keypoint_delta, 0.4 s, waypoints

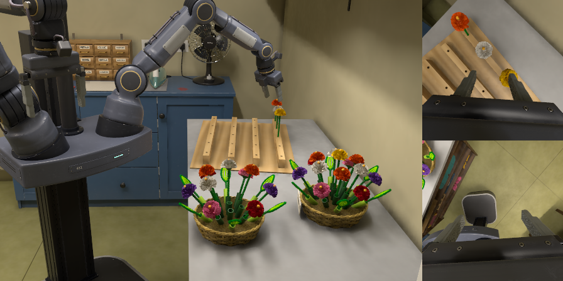R -344 308 943, 0 100 0, -73 0 -69, 110. L 269 504 1731, 31 92 25, 65 -1 -76, 62. Base. Camera 1512, 1 38 93, 100 -2 0

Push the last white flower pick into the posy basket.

R500500500 L520531551500499502501498502 B500500500
